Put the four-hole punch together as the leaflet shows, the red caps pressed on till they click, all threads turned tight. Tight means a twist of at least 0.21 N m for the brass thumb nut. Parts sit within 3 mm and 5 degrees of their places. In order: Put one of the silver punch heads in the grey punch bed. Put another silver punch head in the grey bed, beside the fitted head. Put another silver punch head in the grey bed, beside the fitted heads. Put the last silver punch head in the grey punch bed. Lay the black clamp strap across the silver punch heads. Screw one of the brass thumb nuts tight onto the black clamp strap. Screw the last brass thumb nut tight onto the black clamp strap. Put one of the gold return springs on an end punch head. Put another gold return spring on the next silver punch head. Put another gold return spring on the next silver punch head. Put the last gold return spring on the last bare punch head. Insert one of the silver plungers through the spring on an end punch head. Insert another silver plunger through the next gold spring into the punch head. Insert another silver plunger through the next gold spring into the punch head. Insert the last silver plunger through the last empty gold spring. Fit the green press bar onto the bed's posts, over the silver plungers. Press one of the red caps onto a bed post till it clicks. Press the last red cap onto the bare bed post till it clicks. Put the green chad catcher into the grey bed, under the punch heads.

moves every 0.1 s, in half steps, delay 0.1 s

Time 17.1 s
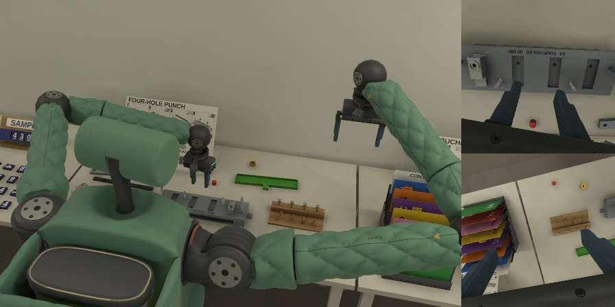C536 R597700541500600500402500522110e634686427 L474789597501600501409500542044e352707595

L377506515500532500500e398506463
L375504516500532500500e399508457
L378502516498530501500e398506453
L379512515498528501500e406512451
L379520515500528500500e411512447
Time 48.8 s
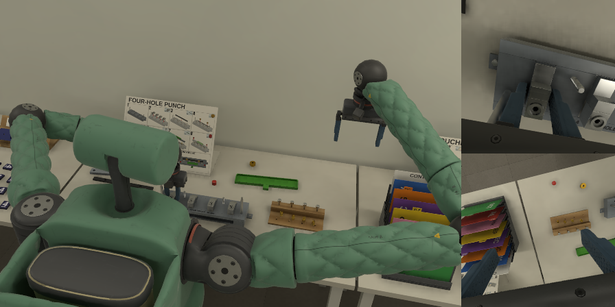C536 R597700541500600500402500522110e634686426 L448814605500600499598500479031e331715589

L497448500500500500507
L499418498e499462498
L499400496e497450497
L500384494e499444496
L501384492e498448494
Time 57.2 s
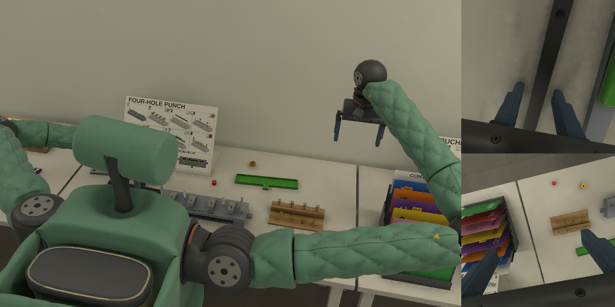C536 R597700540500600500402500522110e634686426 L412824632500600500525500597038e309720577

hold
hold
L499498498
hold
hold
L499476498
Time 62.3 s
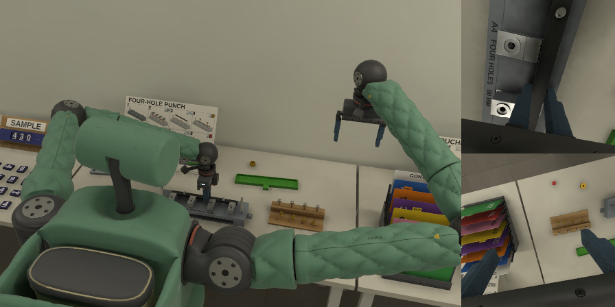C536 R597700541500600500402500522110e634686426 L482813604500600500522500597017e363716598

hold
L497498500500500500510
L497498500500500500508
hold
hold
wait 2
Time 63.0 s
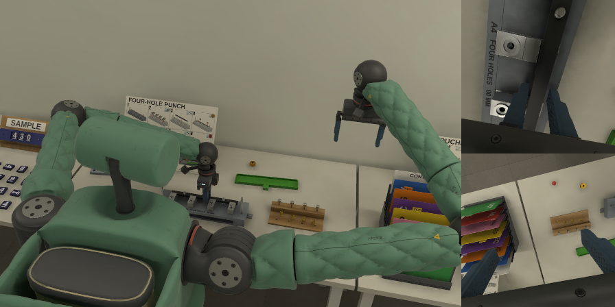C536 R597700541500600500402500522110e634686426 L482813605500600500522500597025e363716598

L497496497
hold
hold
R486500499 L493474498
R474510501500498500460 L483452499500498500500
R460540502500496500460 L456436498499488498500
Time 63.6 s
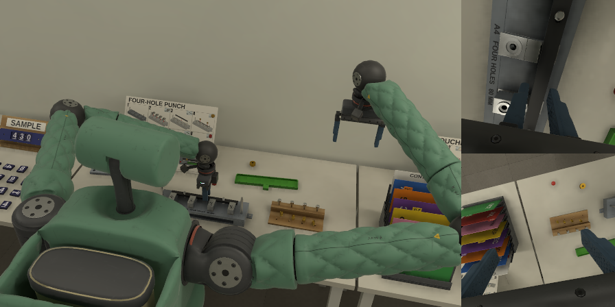C536 R596701541500600500402500522110e634686427 L482810604500600500522500598025e362716598

R449572504500494500460 L425436495499476498500e435470484
R441596505500492500460 L398442494500458500500e414468475
R437606506500492500468 L383450494500442500500e392474465
R439612505500490500500 L374466493498434501500e386490457
R438610507502490499500 L368466496498428501500e388488450
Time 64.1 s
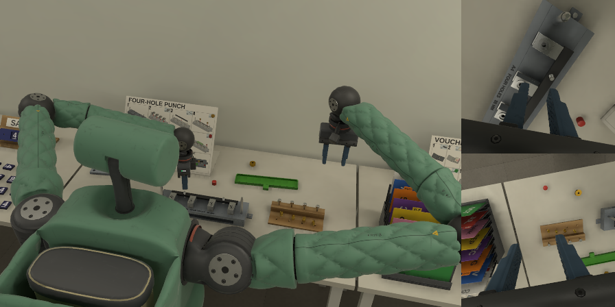C536 R582724543500600499401500515046e635688429 L458795604501600500486500599025e340707592

R440610506501490502500 L370474494498426501500e391490445
R440610506501488502500 L371474493500422500500e390496438
R440610506500488500500 L373474492500422500500e393500431
R438610507500488500500 L370474494500422500500e397498424
R438612507501488502500 L367476494498422501500
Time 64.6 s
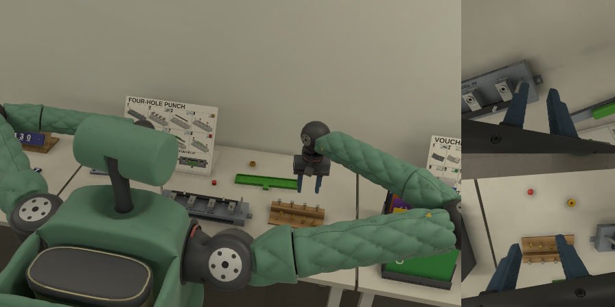C536 R566756545501600499400501505046e634686439 L423788603501600501425500566025e306704575

R439610505501488502500 L369476493498424501500
R440610506502488499500e483482601 L370476491500428500500e411508413
R440612506502490499500e477482613 L371478493500434500500e417508408
R438614507501490502500e472492622 L380484494500442500500e430512410
R441612508501490502500e471508621 L398494494498456501500
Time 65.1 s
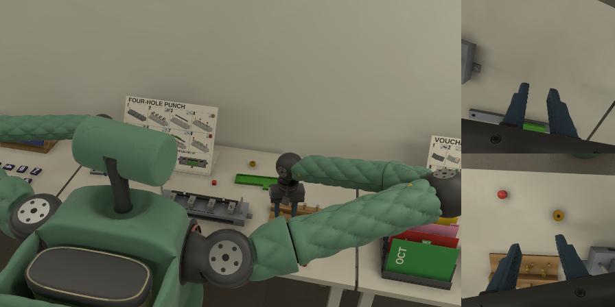C536 R550787548501600500400501494046e631683461 L388783602501600501400501504025e279705549

R448604507501490502500e469518612 L432506497498474501500
R457596505501492502500e470530601 L465516498500488500500
R473574502e484546565 L487510497
R487548500e499554530
R499522498e502536512
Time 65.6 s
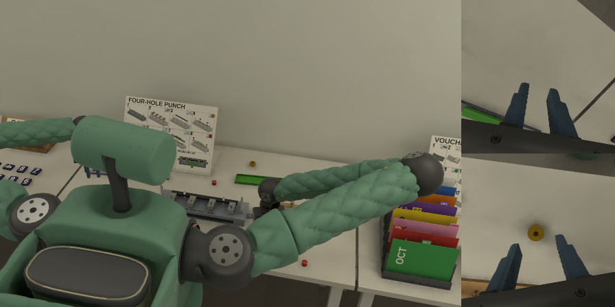C536 R538812550500600500401500488046e626689487 L375785602501600500401501487025e269709536

Re498512510
hold
hold
hold
L502498499
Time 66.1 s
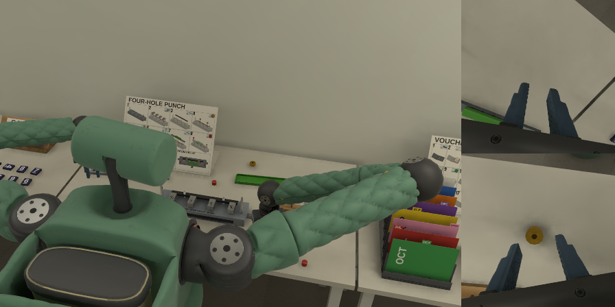C536 R538813550500600500401500488046e626693487 L375785602501600500401501487025e269709536

R502498496 L504498499
R503496495 L506496498
hold
L503496497
L502498499
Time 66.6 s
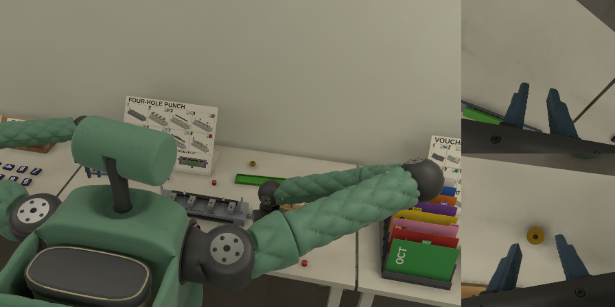C536 R538813549500600500401500488046e626693486 L376785602500600500401501487025e269709536

hold
R502506499e496512511
R504524499500498500500e502540506
R507538496e507554502
R506542498e507558502
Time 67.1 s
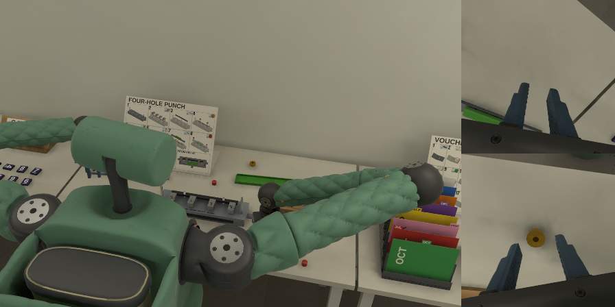C536 R539817550500600500401500487046e627696486 L376785602501600500401501487025e269709536

R504532499e503552503
R502518499
hold
hold
hold
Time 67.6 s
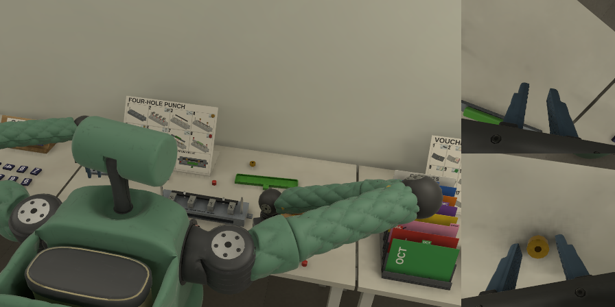C536 R539823550500600500401500487046e629706485 L376785602500600500401501487025e269709536

hold
R502498499500500500460
R502498499500500500460
R500498497500500500460
R500498497500500500473
hold
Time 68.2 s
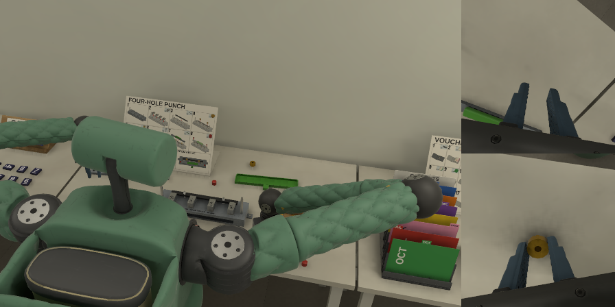C536 R539823550500600500401500487026e629706485 L376785602500600500401501487025e269709536

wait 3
R494480502e498510504
R485462510e500518503
R464456525e491528526
R441458542e475522560
R420462557500502500500e454500598
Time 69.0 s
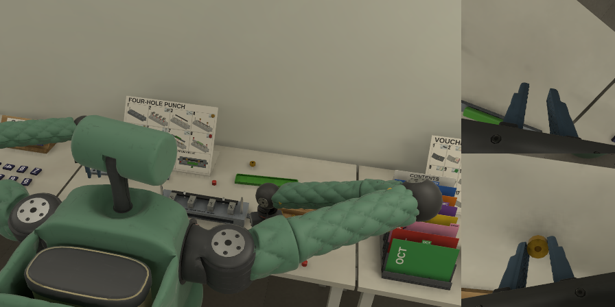C536 R535817553500600500401500487026e628709486 L376785602500600500401501487025e269708536

R406466566500504500500e439492617
R403470568e431486617
R403478565501502502500e428494610
R403474568503504500500e422496607
R406478566e417498601
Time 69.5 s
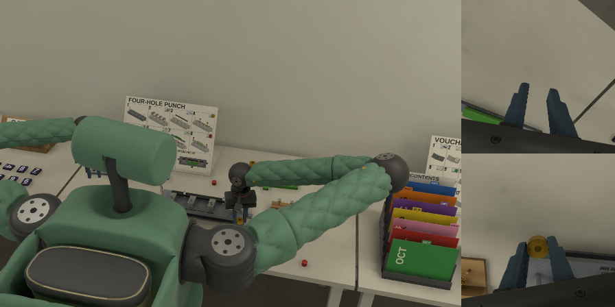C536 R511809571500600499401500489026e614707514 L376785602500600500401501487025e269709536

R403478568500504500500e415496598
R406478568500504500500e413504589
R403478571501504502500e407502586
R402482569501504502500e403506581
R403478568e403502574
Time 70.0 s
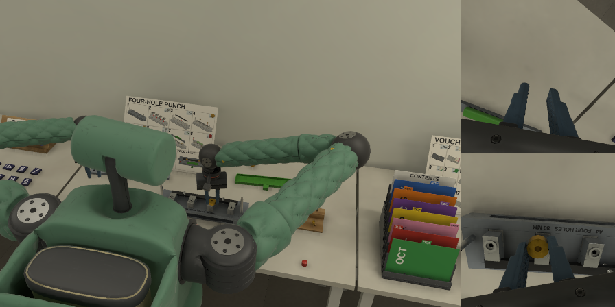C536 R485804590501600499400501493026e592706539 L376785602500600500401500487025e269709536

R408484564501502502500
R418488558503502500500
R433496548
R459508529501502502500
R480516514
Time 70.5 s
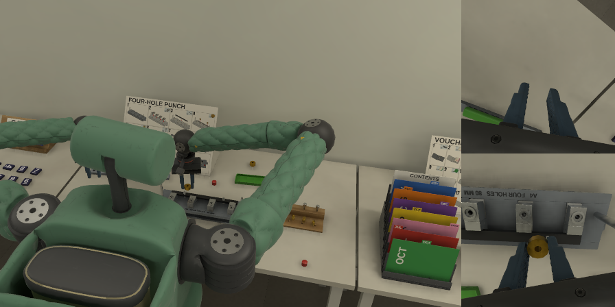C536 R462801608501600500400501495026e570706554 L376785602501600500401501487025e270709536

R497510503
hold
hold
hold
R500498497
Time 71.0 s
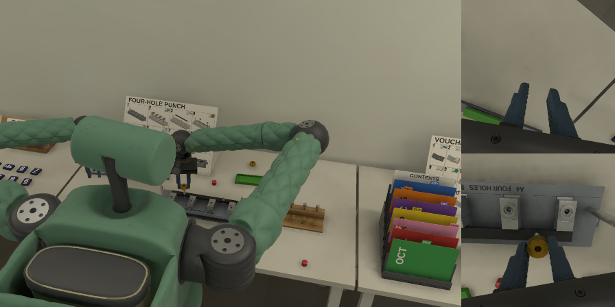C536 R459804610500600500400500496026e567708556 L376785602500600500401501487025e269709536

hold
R503500497
R505504496
R503506497
R502506499
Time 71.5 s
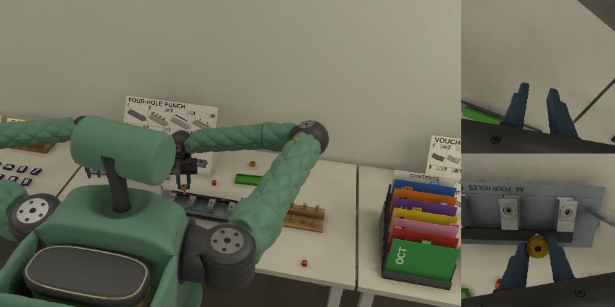C536 R459804609500600500400500496026e567709556 L376785602501600500401501487025e269709536

R502506499
R502508496
R502508496
R502506499
R502506499
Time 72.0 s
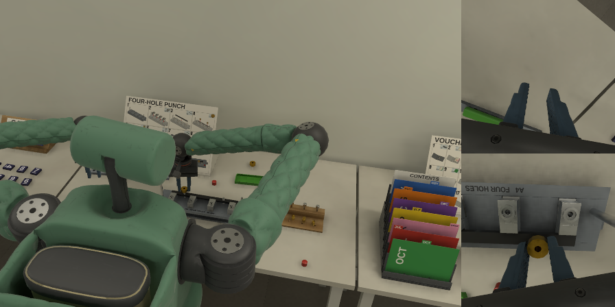C536 R460807609500600500400500496026e567710556 L376785602501600500401501487025e269709536

hold
hold
R500498497500544500500
R500498497500588500500e491502505
R500498497500606500500
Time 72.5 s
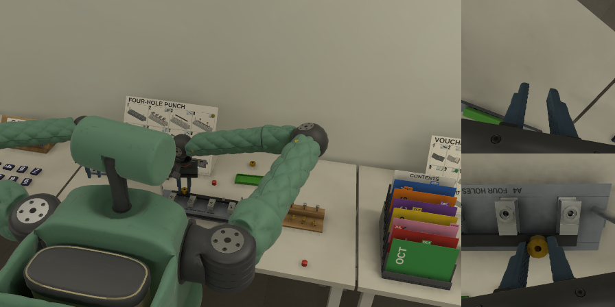C536 R460808610500600500400500509025e567711556 L376785602501600500401501487025e269709536

R500498497500610500500
R500498497500608500500
R499498496500608500500
R499498496500608500500e491506505
R499498496500608500500
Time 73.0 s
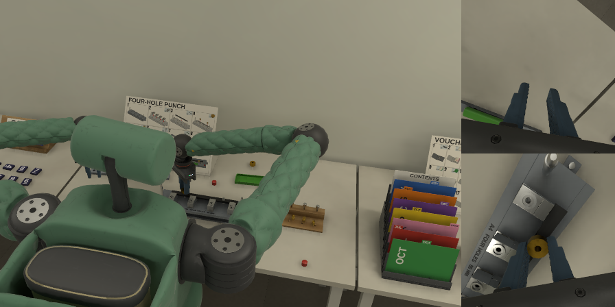C536 R460808609500600499454500589025e567711556 L376785602501600500401501487025e269709536

R499498496500606500500
R499498496500606500500
R499498496500608500500e491508505
R499498496500610500500
R497498497500608500500
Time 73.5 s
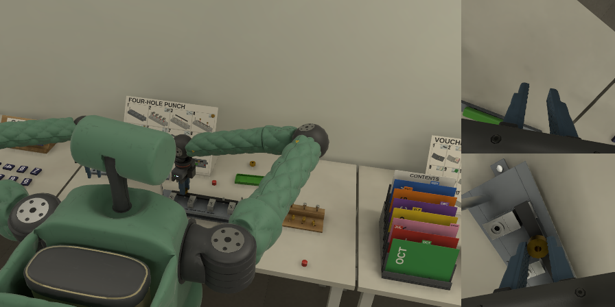C536 R460808609500600500550500587025e567711556 L376785602501600500401501487025e269709536

R497498497500608500500
R497498497500608500500e491506505
R497498497501608502500
R497498497501610502500
R497498497500606500500
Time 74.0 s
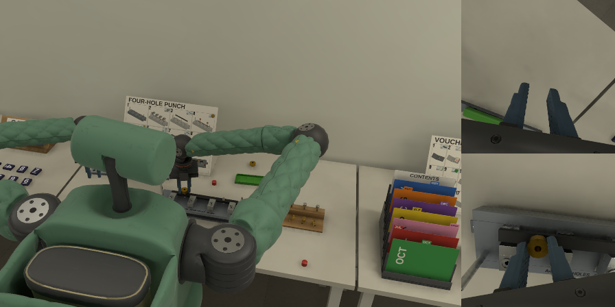C536 R460808609500600500600500503025e567711556 L376785602501600500401501487025e269709536

R497498497500610500500e491506505
R497498497500608500500
R499498498500606500500
R499498498500610500500
R499498498500610500500
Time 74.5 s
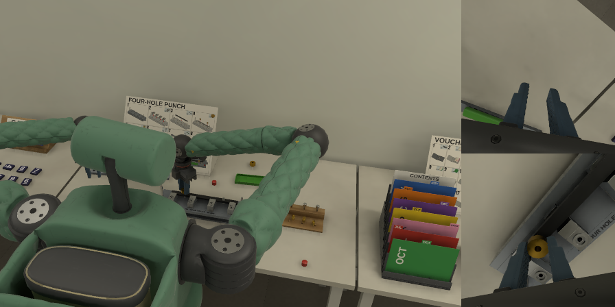C536 R459808609500600500557500418025e567712556 L376785602501600500401501487025e269709536

R499498498500606500500e491506505
R499498498500572500500
R499496498500532500500
hold
hold
